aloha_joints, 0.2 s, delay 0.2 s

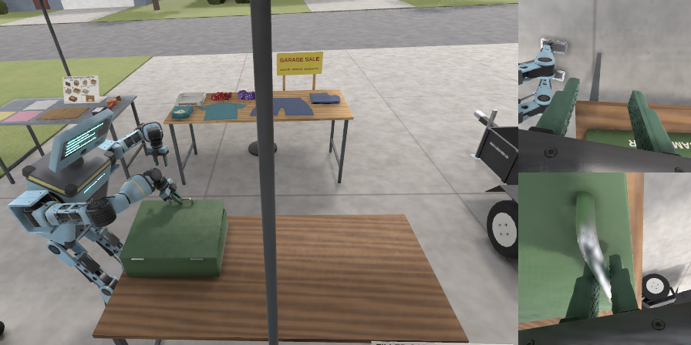R joints 123 5 -93 86 -109 73 78, 566 90 219, 47 19 -86, -17 98 12, 12. L joints 105 81 -57 132 106 -109 -37, 332 363 261, 0 0 -100, 100 -1 0, 51. Torso joints 427. Base. Camera 1291 -1097 1265, -19 81 -56, 98 20 -5
[1.834, 1.413, -0.990, 2.309, 1.842, -1.897, -0.645, 0.46, 2.139, 0.081, -1.631, 1.498, -1.904, 1.269, 1.358, 0.11, 0.427, 0.000, 0.000, 0.000]

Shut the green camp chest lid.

[1.834, 1.413, -0.990, 2.311, 1.843, -1.897, -0.644, 0.46, 2.127, 0.054, -1.655, 1.482, -1.922, 1.280, 1.360, 0.07, 0.427, 0.000, 0.000, 0.000]
